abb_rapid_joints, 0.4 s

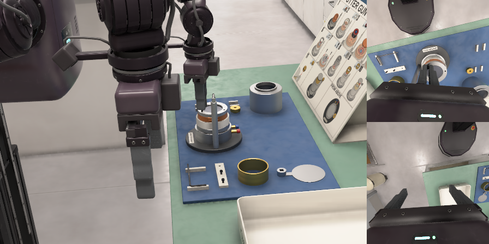R joints 14 136 -16 115 -71 41 109, 336 -466 314, 0 0 -100, 0 100 0, 110. L joints 106 39 -114 122 -72 4 158, 385 135 118, 0 0 -100, 22 98 0, 5. Torso joints 787. Base. Camera 426 -1080 672, -6 89 -44, 100 4 -7
T_ROB_R: MoveAbsJ [14.4,135.6,-15.7,114.8,-71.5,40.7,109.3], vmax, fine, tool0;
T_ROB_R: g_MoveTo 110.0;
T_ROB_L: MoveAbsJ [106.4,38.7,-114.0,121.6,-71.9,3.7,158.3], vmax, fine, tool0;
T_ROB_L: g_MoveTo 4.8;
Set_torso [787.4];
Set_base [0.0,0.0,0.0];

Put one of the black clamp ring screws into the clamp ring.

T_ROB_L: MoveAbsJ [105.7,38.6,-114.2,121.3,-71.6,3.1,158.6], vmax, fine, tool0;
T_ROB_L: g_MoveTo 0.0;
